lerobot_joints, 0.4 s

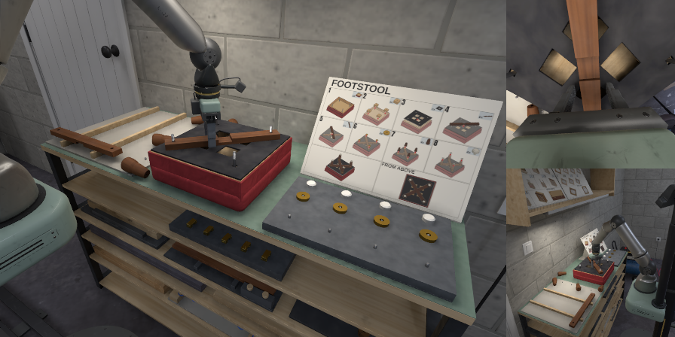R joints -3 33 -26 110 21 43 9, 500 -150 117, 0 0 -100, -71 -71 0, 58. Torso joints 511. Base. Camera -92 -617 457, 76 42 -51, 49 -87 2
{"j1.pos": -2.7, "j2.pos": 32.6, "j3.pos": -26.2, "j4.pos": 109.7, "j5.pos": 20.8, "j6.pos": 42.6, "j7.pos": 9.3, "grip.pos": 53, "t1.pos": 510.5, "forward.pos": 0.0, "left.pos": 0.0, "turn_left.pos": 0.0}

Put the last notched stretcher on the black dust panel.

{"j1.pos": -10.1, "j2.pos": 26.4, "j3.pos": -29.0, "j4.pos": 112.5, "j5.pos": 17.9, "j6.pos": 45.6, "j7.pos": 19.6, "grip.pos": 53, "t1.pos": 510.5, "forward.pos": 0.0, "left.pos": 0.0, "turn_left.pos": 0.0}
